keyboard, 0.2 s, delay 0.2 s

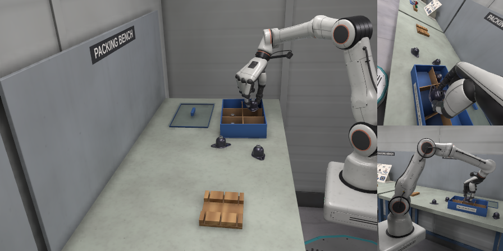R 257 551 1412, 0 100 0, -77 0 -63, 20, tips 21 37 177, 21 94 178, 9 64 89, -14 60 80, -31 60 72. Base. Camera 655, -2 42 91, 100 6 0

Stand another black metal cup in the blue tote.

> f10 x15
